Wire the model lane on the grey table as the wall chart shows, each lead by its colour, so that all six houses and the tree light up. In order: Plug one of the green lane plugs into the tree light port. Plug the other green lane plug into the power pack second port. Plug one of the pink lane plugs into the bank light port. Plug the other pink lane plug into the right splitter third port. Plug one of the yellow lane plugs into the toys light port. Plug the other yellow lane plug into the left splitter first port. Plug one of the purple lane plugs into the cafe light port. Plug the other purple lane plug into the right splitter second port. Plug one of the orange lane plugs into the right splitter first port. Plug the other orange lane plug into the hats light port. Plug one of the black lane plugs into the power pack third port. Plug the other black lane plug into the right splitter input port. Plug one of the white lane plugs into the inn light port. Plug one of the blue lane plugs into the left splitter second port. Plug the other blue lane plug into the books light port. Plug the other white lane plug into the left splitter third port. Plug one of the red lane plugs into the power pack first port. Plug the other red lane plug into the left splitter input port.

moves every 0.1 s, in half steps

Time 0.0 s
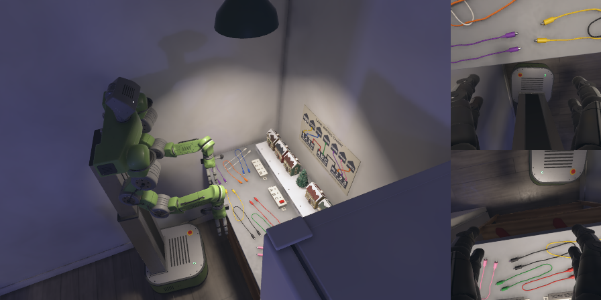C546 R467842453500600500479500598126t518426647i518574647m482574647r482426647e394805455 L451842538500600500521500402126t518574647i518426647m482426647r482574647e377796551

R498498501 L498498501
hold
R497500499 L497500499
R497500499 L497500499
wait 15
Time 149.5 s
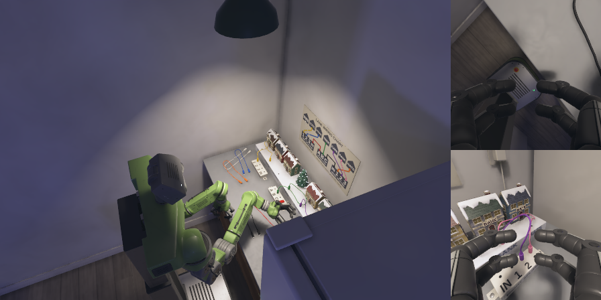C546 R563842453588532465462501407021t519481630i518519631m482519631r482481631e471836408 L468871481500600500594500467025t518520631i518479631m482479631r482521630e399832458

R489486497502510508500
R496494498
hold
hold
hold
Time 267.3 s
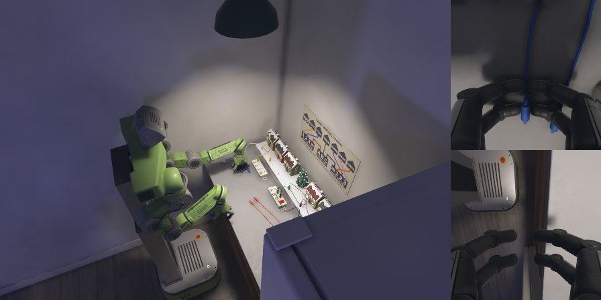C546 R467872476500600500593500536020t519482631i518518631m482519631r482481631e403828436 L497884578500600500593500537000t518508631i518492631m482487631r482513631e424824553

Lt500496500i500505500
Lt500496500i500506500
Lt500500499i500504499
Lt500492494i500513491m500512493r500488494
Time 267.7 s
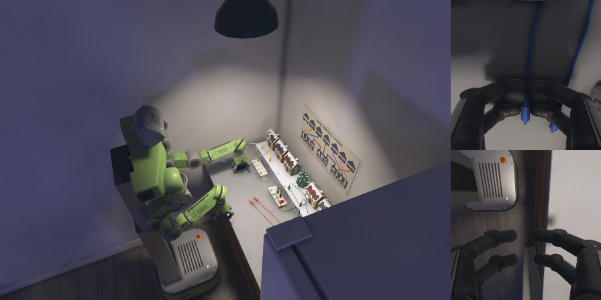C546 R467872475500600500593500536020t519482631i518518631m482519631r482481631e403828436 L497884578500600501593500537000t518508632i518494632m482487631r482513630e424823553

Lt500485488i500522482m500523485r500478486
Lt500479483i500528474m500529477r500472478
Lm500528478r500473479
Lt500481484i500528476m500527479r500473480
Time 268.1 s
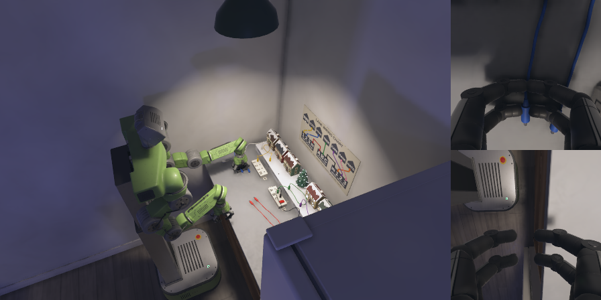C546 R467872476500600500593500536020t519482631i518518631m482519631r482481631e403828436 L497884578500600500593500537000t518506630i518495630m482489629r482511629e424824553

L497500499
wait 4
L498500501
hold
hold
L497484499
L497462499500504500500
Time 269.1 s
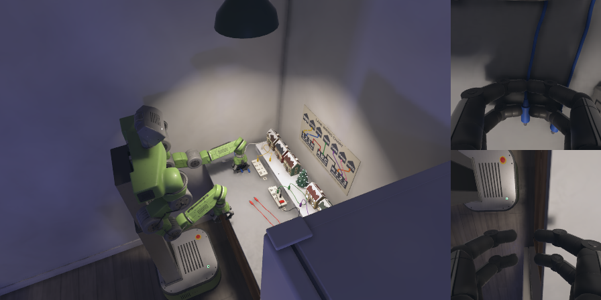C546 R467872476500600500593500536020t519482631i518518631m482519631r482481631e403828436 L497883578499600500593500537000t518506630i518495630m482489629r482511629e424823553

L501428497502518499500
L503404494503534501500
L506394487510554501500
L507394480517568502500
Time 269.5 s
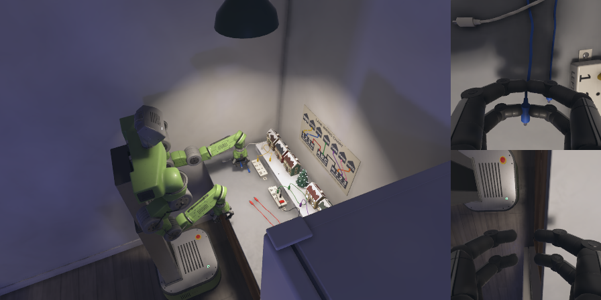C546 R467872476500600500593500536020t519482631i518518631m482519631r482481631e403828436 L497865577501600504599499514000t518506631i518495630m482489629r482511629e424815552

L506398475528576500500e490462471
L504404472539574496500e479492464
L502400468547568486500
L500392465552562479500
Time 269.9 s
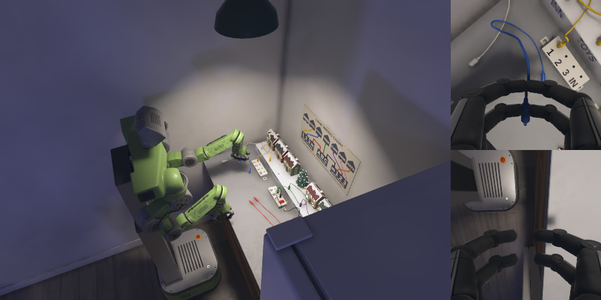C546 R467872475500600500594500535020t519482631i518518631m482519631r482481631e404828436 L499844572513595528592498461000t518506631i518495630m482489629r482511629e419811544

L498380464555552470500
L494374466552542467500
L493370472545532467500
L494372478537522469500
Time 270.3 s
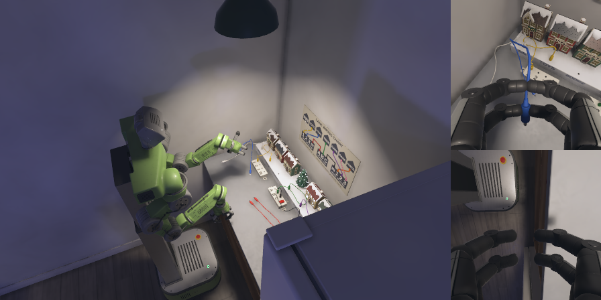C546 R467872475500600500593500535020t519482631i518518631m482519631r482481631e404828436 L499817566546573551574499433000t518506631i518495630m482489629r482511629e408816538

L494372482531516470500
L495372484526512473500
L495370487523508475500
L494374490521504476500
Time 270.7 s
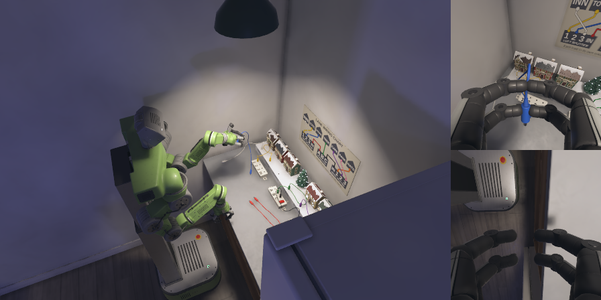C546 R467872475500600500593500536020t519482631i518518631m482519631r482481631e404828436 L499789563564551558567499426000t518506631i518495630m482489629r482511629e409815535

L493382492518502480500
L497394495514502485500t500480484
L498418497510502489500
L496446498507500491500
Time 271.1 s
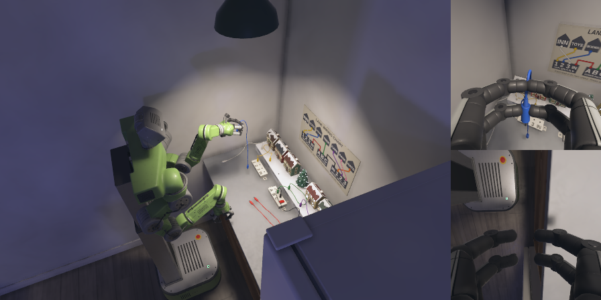C546 R467872475500600500593500536020t519482631i518518631m482519631r482481631e404828436 L499766561570537561566500425000t518506631i518495630m482489629r482511629e417810532

L496474500
hold
hold
hold
